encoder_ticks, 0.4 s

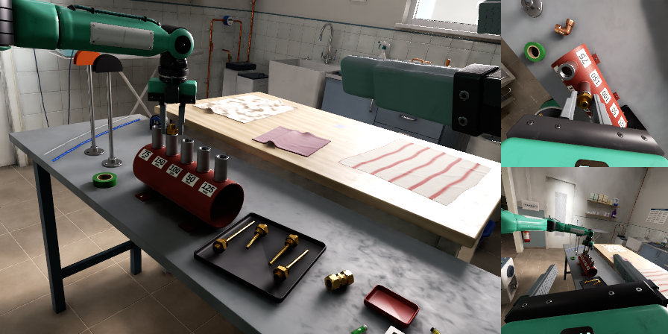R joints 37 25 -14 128 -88 65 -36, 480 -52 1281, 15 99 -7, 94 -12 33, 110. L joints 77 61 -80 57 86 -85 56, 648 640 986, 1 0 -100, 86 -50 1, 30. Torso joints 713. Camera 247 -172 1291, 58 71 -40, 80 -59 11
2467,2333,1890,3505,1051,2792,1638,110,2925,2745,1137,2702,3022,1082,2681,30,713

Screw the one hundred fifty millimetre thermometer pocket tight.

2472,2332,1888,3504,1049,2792,1642,110,2935,2747,1123,2704,3029,1077,2128,0,711
